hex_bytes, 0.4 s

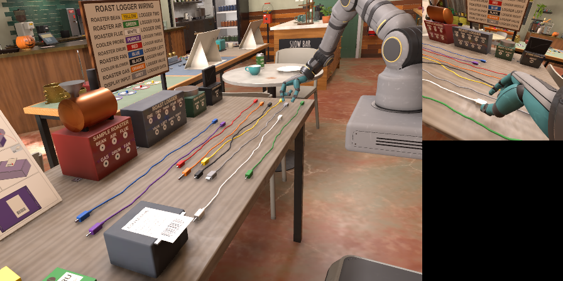R 278 370 1296, -28 82 -49, -87 0 49, 14, tips 13 20 105, 13 58 105, 5 37 62. Base. Camera 448, -3 37 93, 100 8 0

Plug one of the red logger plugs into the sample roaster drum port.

8027FE800800800800D278008008008008008008008008008F7A84818
